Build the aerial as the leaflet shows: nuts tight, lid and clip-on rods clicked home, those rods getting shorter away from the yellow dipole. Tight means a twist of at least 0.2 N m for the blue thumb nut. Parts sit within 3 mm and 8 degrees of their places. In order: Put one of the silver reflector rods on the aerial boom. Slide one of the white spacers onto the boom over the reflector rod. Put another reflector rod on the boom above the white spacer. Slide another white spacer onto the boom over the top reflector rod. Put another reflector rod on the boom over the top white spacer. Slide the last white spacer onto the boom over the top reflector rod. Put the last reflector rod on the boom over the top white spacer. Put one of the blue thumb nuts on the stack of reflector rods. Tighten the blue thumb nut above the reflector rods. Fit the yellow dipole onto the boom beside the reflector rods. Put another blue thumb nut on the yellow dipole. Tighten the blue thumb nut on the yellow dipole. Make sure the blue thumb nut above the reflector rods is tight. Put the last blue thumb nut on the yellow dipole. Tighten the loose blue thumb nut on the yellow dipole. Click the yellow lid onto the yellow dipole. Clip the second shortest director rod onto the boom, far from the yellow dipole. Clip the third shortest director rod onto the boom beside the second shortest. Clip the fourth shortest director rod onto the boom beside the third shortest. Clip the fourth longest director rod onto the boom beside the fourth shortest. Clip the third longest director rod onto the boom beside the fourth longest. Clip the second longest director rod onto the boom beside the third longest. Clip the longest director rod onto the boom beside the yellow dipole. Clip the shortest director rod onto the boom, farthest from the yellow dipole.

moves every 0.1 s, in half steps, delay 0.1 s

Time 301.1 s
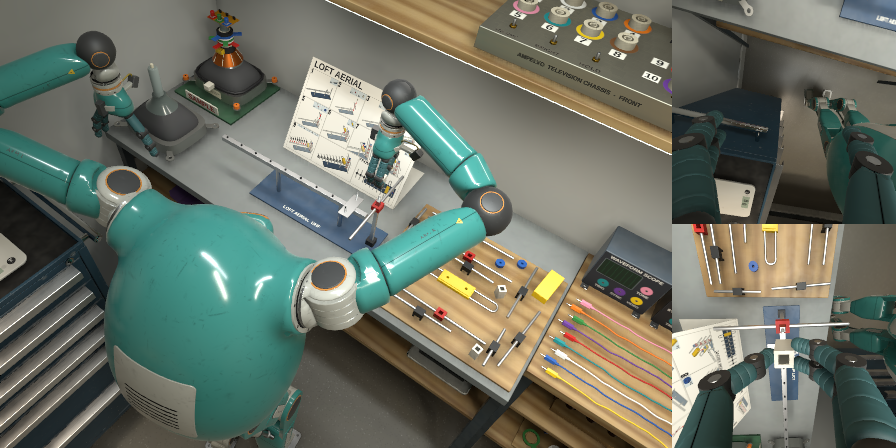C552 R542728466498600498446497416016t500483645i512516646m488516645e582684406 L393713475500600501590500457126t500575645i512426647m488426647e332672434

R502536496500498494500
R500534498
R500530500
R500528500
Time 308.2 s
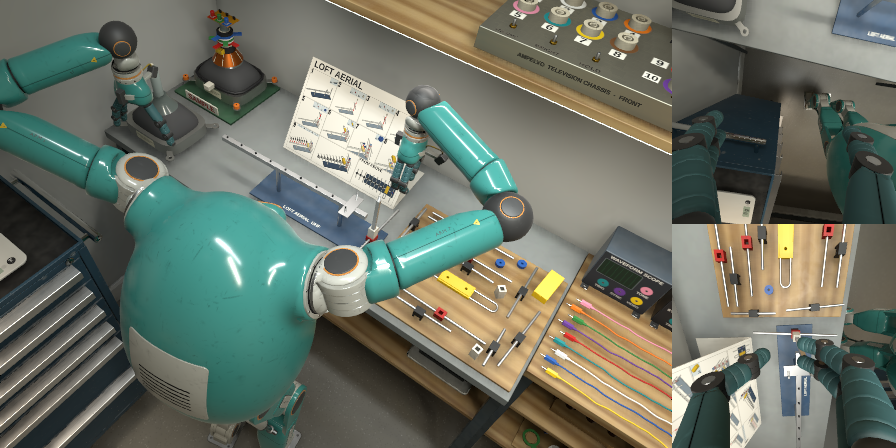C552 R557730466502600497445499416029t500476645i512522646m488522647e591684403 L401713484500600501589500454126t500575645i512426647m488426647e338672445

hold
R506506502500508500500
R512510503500518500500
R518514503498528500500
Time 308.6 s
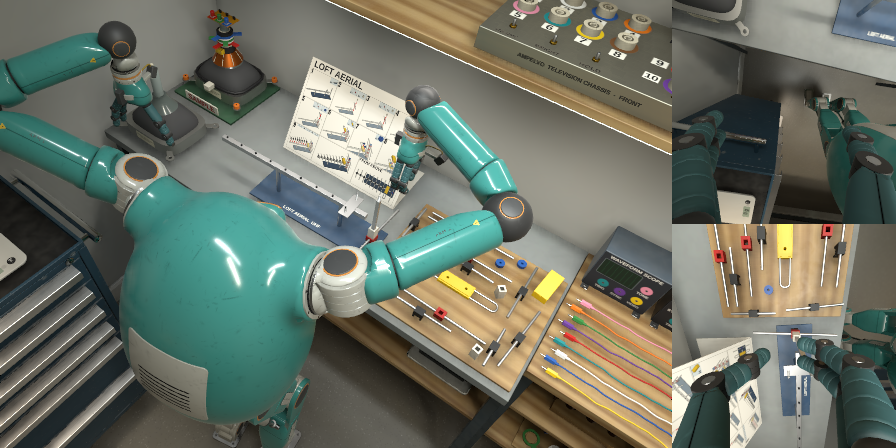C552 R558730466502600498443499418029t500476645i512522646m488522647e591684403 L400713484500600501589500454126t500575645i512426647m488426647e338672445

R524518503498534500500
R526522504498538500500
R526522504498538498500
R526520506498538498500
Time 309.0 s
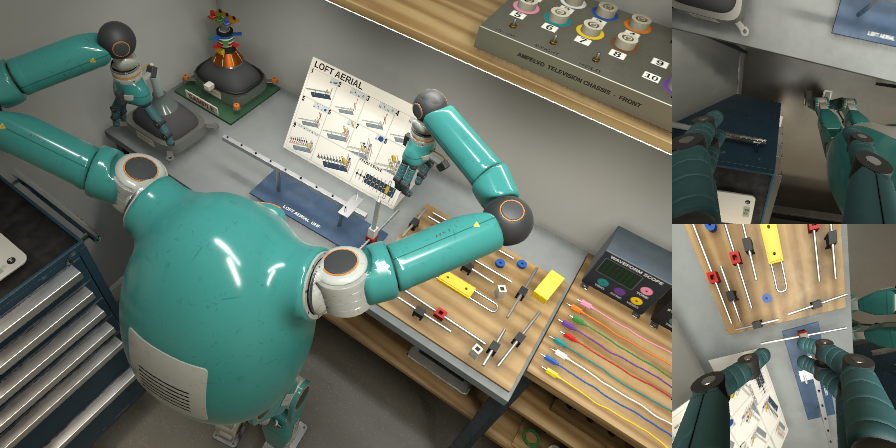C552 R562734467501600496425498434029t500476645i512522646m488522647e592686402 L400713484500600501589500454126t500575645i512426647m488426647e338672445

R526520506498538500500
R524522503498538500500
R526522504498538498500
R526520504498538498500e502502494
